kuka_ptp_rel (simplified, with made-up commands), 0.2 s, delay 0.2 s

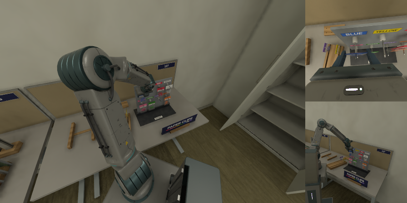R joints 25 20 -60 121 68 39 -86, 241 -472 293, 40 -39 -83, -71 -71 -1, 64. Torso joints 609. Base. Head -69 43. Camera -47 72 787, 26 -69 -68, -94 -35 0

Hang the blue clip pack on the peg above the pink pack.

PTP_REL {A1 0.06, A2 0.21, A3 0.12, A4 -0.22, A5 0.10, A6 0.06, A7 0.11}
GRIP(61.6)
